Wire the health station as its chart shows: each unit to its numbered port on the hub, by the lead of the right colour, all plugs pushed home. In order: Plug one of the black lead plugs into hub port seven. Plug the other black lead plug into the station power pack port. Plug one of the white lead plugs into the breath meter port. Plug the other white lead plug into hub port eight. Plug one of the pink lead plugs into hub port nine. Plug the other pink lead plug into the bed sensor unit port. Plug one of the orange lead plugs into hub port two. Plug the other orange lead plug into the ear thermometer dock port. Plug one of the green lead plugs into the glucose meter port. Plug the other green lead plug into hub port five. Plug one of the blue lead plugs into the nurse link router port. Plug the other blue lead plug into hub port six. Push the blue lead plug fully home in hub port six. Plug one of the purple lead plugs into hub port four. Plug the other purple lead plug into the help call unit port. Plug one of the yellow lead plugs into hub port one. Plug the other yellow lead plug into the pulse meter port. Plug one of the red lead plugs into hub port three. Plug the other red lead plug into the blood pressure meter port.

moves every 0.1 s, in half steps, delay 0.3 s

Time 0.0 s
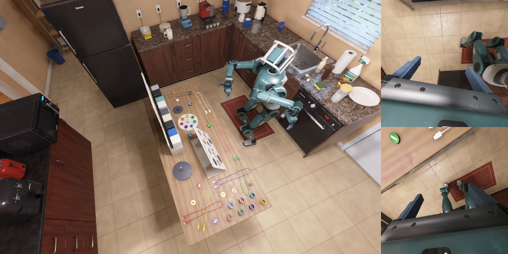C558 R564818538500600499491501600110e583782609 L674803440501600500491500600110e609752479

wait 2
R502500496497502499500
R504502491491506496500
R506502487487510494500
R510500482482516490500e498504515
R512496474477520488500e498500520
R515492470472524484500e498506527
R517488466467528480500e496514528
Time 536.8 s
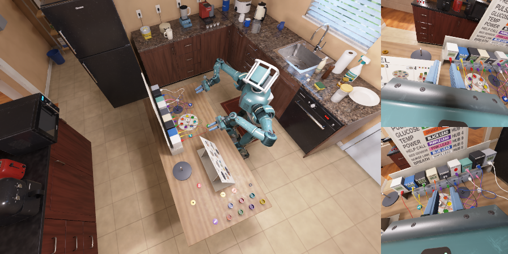C558 R490791529413543477474500597027e551780615 L518790423412542477474500597027e619760381

B466506544
B478504528
B493502512
B503501507
B507503515
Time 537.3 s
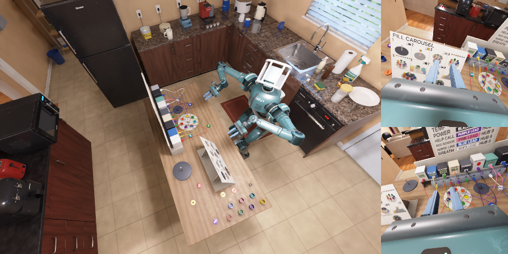C558 R510790506418542462458500591027e554780601 L556790406417541462458499591027e662760383

B509506527
B512509538
B514511548
B516512556
L500500500 B518514563
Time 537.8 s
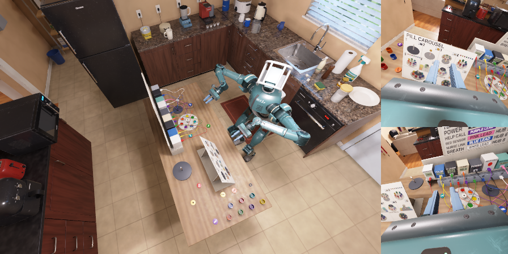C558 R508790491421542456451500587027e545780589 L562790395420541455451499587027e670760380

B520516569
B521517572
B521517575
B522517577
B522517576
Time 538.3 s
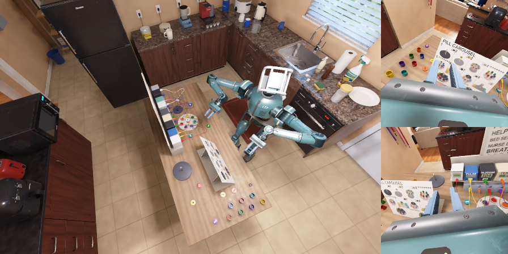C558 R512790444434543438431500572027e523780548 L588790364434541437431499572027e696760377

B522517576
B521517573
B520516569
B518514563
B516512555
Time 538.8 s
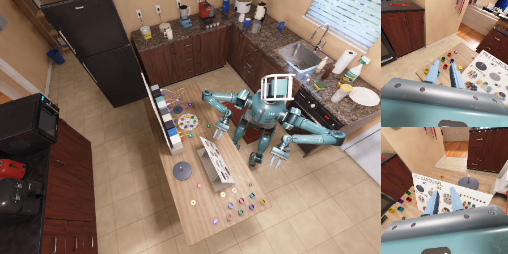C558 R531790392455543421413500549027e512780495 L627790338455541421413499549027e727760381

B514510547
B511508538
B508506528
B506504519
hold
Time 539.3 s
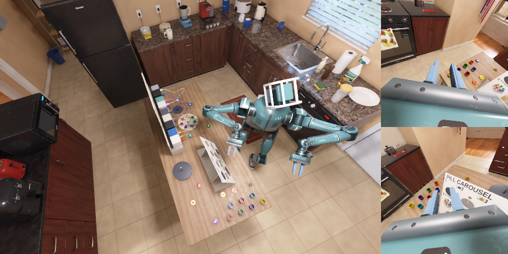C558 R553790361472543414405500531027e513780458 L658790327472541413405499531027e747760389

hold
hold
hold
hold
hold
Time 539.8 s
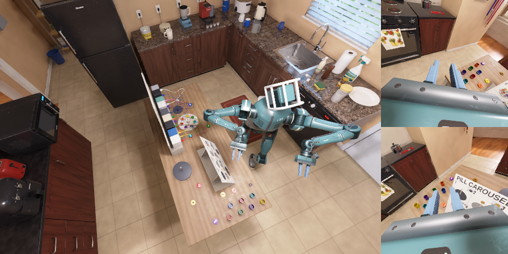C558 R557790356475542413404500528027e514780452 L663790326475541413404499528027e750760391

hold
R487494498502496496507 L509492499
R471488499506490491500 L521482499
R447478497513484483500 L537466499
R425470496519476477500 L552454497
R412468497522470475500 L560450494
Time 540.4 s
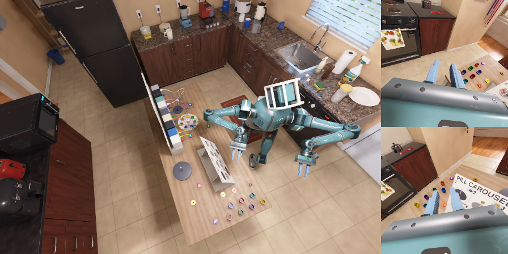C558 R556789356478544413403501525033e513780455 L665789326475541413404499527027e752761392

R409472501526468473500 L559452493502500499500
R416492509528464473500 L548460494
R425518515529460475500 L537468496
R429544522530458477500 L524480497
R432562530531456479500 L512488497
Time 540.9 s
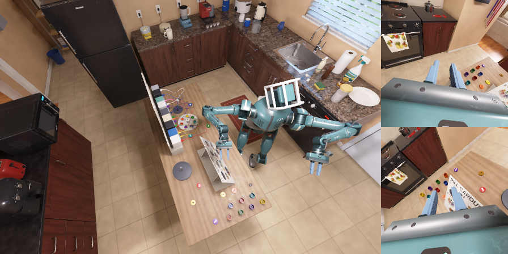C558 R534782356511563423402521503034e512781463 L679776325475542413404500528027e762768401

R439572535532458480500
R446572535530460484500
R460556527522470489500
R475536517516482495500
R487518510509490499500
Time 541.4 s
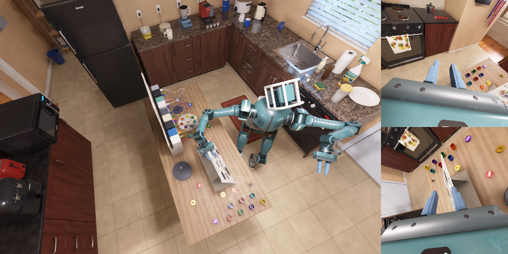C558 R515797363551575457414544474034e514783449 L683772324475542413404500528027e763769403

hold
hold
hold
R503506501
R508514502
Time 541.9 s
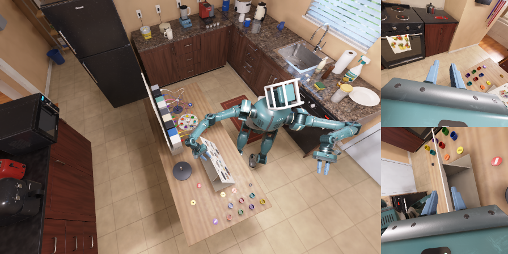C558 R510804366559576472420550468034e517783443 L683773324475542413404500527027e763769403

R515524505
R521534508
R524542509500502500500
R525544511
R523540512
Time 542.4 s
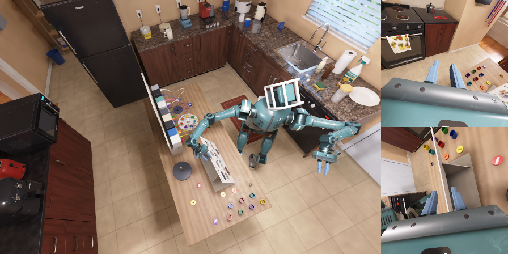C558 R513808367558576472420550468034e515786448 L683773324475542413404500528027e763769403

R520534509
R512520504
hold
hold
R500498500500500500466
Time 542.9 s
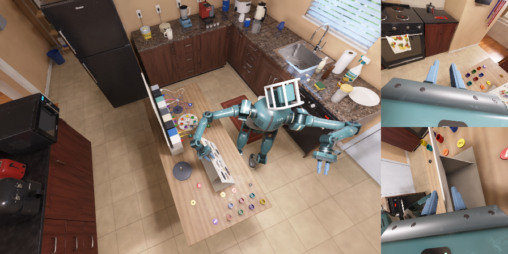C558 R519818370558576471419550469034e513791455 L683773324475542413404500528027e763769403

hold
R500500500
hold
hold
hold
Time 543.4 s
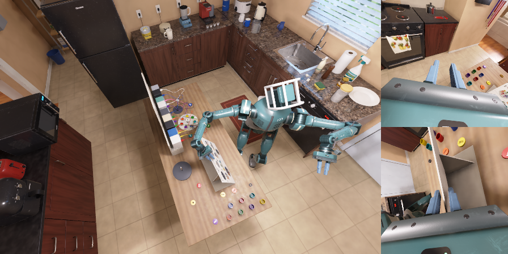C558 R519818370558576471419550469011e513791455 L683773324475542413404500527027e763769403

hold
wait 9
R499490498e502502496
R497480502e500502493
R495468510
R487464524500498500500 L503498501
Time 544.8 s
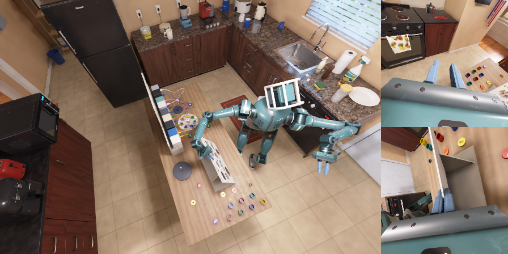C558 R519818370558576471419550469003e513791455 L683773324475542413404500528027e763770403

R473474552
R463488574
R456496585
R456500585501498497500
R464506571
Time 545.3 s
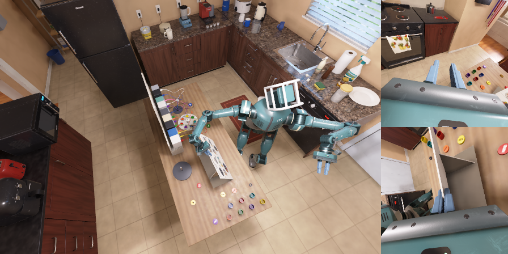C558 R513812380557577472419549468003e511791461 L684773324475542413404500528027e763770403

R471514557
R485520533
R496522509
R500514500
R500504500
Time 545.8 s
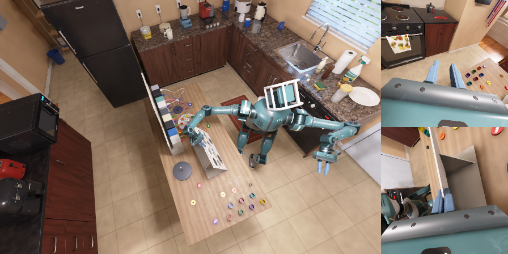C558 R504815397558576472419549467003e511792474 L683772324475542413404500528027e763770403

hold
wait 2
R500500500
R500504500
R500506500
R500506500
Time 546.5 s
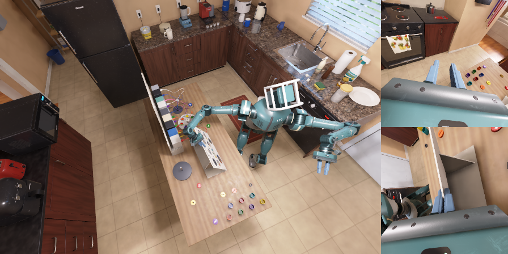C558 R504817397558577473419549467003e511792474 L684773324475542413404500527027e763770403

R500504500
R501506502
R501506502
R500498500
hold
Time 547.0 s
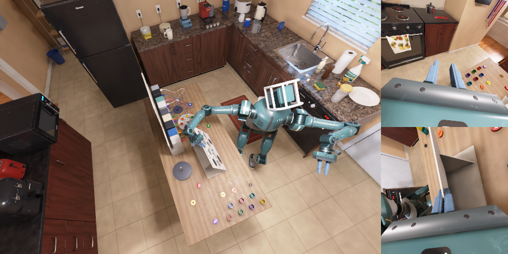C558 R504819397559576472420550467003e511793475 L684773324475542413404500527027e763770403

hold
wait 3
R501500502500500500527
hold
hold
hold
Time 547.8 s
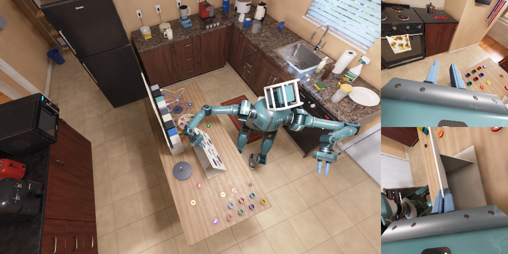C558 R504818397559576472420550467003e511793475 L684773324475542413404500527027e763770403

hold
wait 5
R500498500
R497496499
R493490497
R483466492
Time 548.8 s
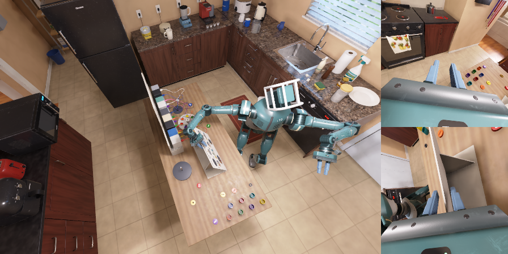C558 R504818397559576472420550467030e511793475 L684773324475542413404500527027e763770403

R473444486
R475434482498502501500
R488432477495508503500
R517434462486522508500
R547436450475532513500
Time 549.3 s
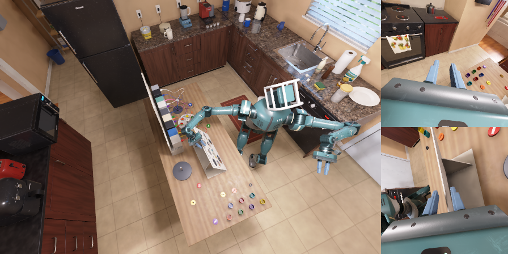C558 R499809395559576472420550467030e511790466 L684773324475542413404500527027e763770403

R567434445470540516500
R577438442468542517500 L497502502
R583450440468540520500 L488510500
R586464441469540521540 L481518500500500500540
R590480443470536520500 L473528502500500500540
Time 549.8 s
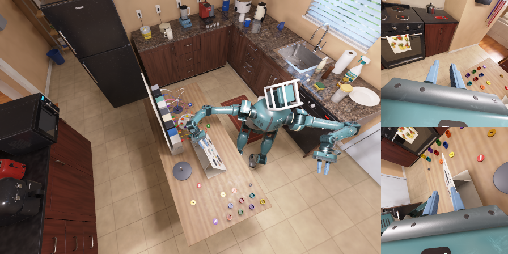C558 R510791383539573444408536482030e511789475 L683773324475542413404500527027e763770403

R593496446475532520500e500492484 L463534504500500500540
R596514446477528521500 L453542503500500500533
R597524448478526522500 L448548503
R593528453480524521500 L448550503500502500500
R586524457484520519500 L451546504
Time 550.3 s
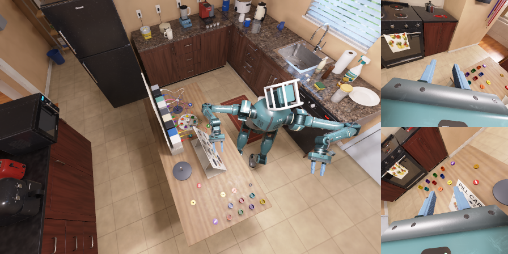C558 R534785368501559419401514509053e511788473 L676779325475542413404500527050e758767398

R566516470487516513500 L463534504e469484476
R540510481491510508500e513492445 L478520502
R518504491496504505500 L489508502
hold
hold
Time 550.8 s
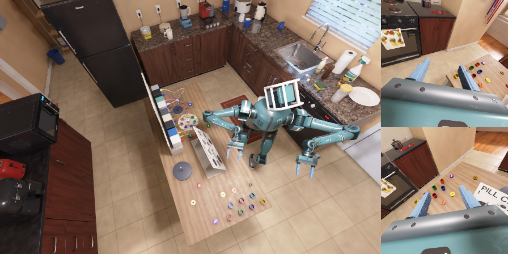C558 R556791357477544413404501527070e514787451 L664791325475542413404500528070e751763391

R498500501500500500500
hold
hold
hold
hold
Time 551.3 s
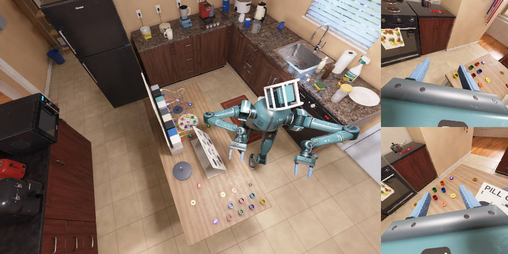C558 R557791356475543413404500528070e514786450 L663792326474542413404500528070e750763390

hold
hold
hold
hold
hold
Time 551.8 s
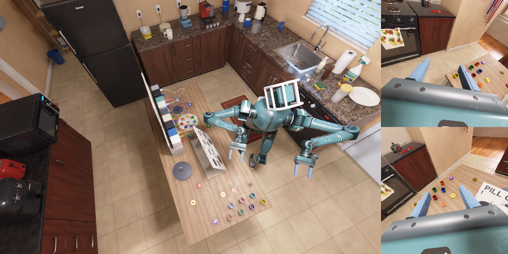C558 R557791356475543413404500528070e514786450 L663792326474542413404500528070e750763390

done
